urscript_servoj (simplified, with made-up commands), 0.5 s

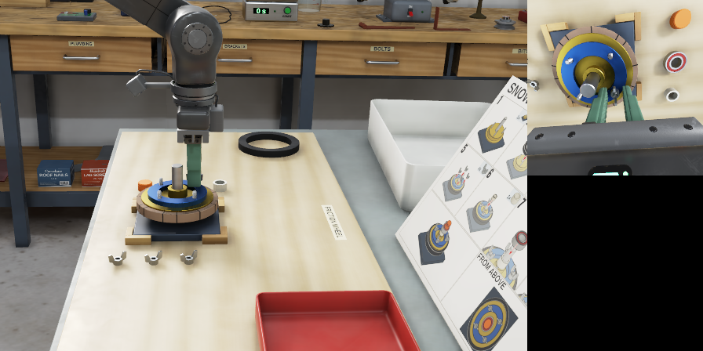R joints -11 36 87 0 57 -169, 555 27 83, 0 0 -100, 0 100 0, 21. Torso joints 436. Base. Camera 581 -1016 500, 7 93 -37, 100 -7 4
servoj([-0.1862, 0.6312, 1.5110, -0.0002, 0.9943, -2.9559])
rq_move(205)
set_torso([0.436])
set_base([0.000, 0.000, 0.0000])

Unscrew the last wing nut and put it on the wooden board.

servoj([-0.1868, 0.6043, 1.4928, -0.0007, 1.0411, -2.8702])
rq_move(209)
set_base([0.000, 0.000, -0.0002])
